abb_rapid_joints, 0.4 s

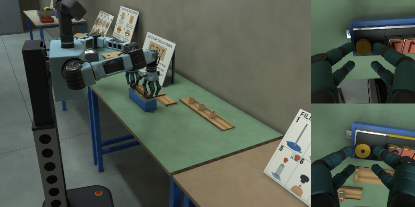R joints 101 -2 -110 68 108 -76 -44, 486 64 103, 0 -1 -100, -35 94 -1, 31, tips 19 -23 131, 19 23 131, -19 23 131, -19 -23 131. L joints 80 65 -83 120 85 -90 153, 412 240 102, 0 0 -100, 15 -99 0, 30, tips 19 23 131, 19 -23 131, -19 -23 131, -19 23 131. Torso joints 710. Base. Camera 57 -1567 826, 24 87 -42, 96 -27 0
T_ROB_R: MoveAbsJ [100.8,-2.4,-109.6,68.1,107.7,-76.2,-43.7], vmax, fine, tool0;
T_ROB_R: g_MoveTo 30.6;
T_ROB_R: Set_thumb [18.8,-23.5,131.2];
T_ROB_R: Set_index [18.6,23.3,131.1];
T_ROB_R: Set_middle [-18.6,23.2,131.0];
T_ROB_R: Set_ring [-18.6,-22.6,130.7];
T_ROB_L: MoveAbsJ [79.8,64.7,-83.2,120.0,84.8,-90.0,153.5], vmax, fine, tool0;
T_ROB_L: g_MoveTo 29.5;
T_ROB_L: Set_thumb [18.8,23.1,131.1];
T_ROB_L: Set_index [18.6,-22.6,130.8];
T_ROB_L: Set_middle [-18.6,-23.1,131.1];
T_ROB_L: Set_ring [-18.6,22.7,131.1];
Set_torso [709.8];
Set_base [0.0,0.0,0.0];

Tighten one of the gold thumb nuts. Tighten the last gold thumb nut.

T_ROB_R: MoveAbsJ [100.2,-2.8,-108.7,67.7,106.8,-76.7,-55.0], vmax, fine, tool0;
T_ROB_R: g_MoveTo 30.3;
T_ROB_R: Set_index [18.6,23.6,131.1];
T_ROB_R: Set_middle [-18.6,23.3,131.4];
T_ROB_R: Set_ring [-18.6,-22.9,130.8];
T_ROB_L: MoveAbsJ [79.5,64.0,-83.0,120.0,84.7,-90.0,165.7], vmax, fine, tool0;
T_ROB_L: g_MoveTo 29.4;
T_ROB_L: Set_thumb [18.8,23.3,131.1];
T_ROB_L: Set_index [18.6,-22.7,130.8];
T_ROB_L: Set_middle [-18.6,-23.1,131.0];
T_ROB_L: Set_ring [-18.6,22.4,131.1];
Set_base [0.1,-0.1,0.0];
